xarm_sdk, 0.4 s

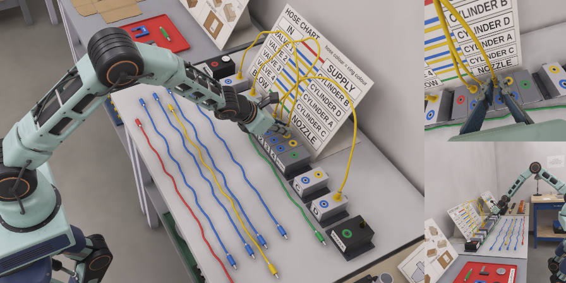R 753 -15 89, 72 1 -70, 2 -100 0, 12. Base. Camera 149 -757 1121, 29 58 -76, 90 -44 0
arm.set_servo_cartesian([752.8, -14.6, 89.3, 179.9, -45.8, 1.0])
arm.set_gripper_position(76)
base.move(0.0, 0.0, 0.0)

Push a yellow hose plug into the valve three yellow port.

arm.set_servo_cartesian([751.7, -14.1, 80.2, 180.2, -45.3, 0.8])
arm.set_gripper_position(38)
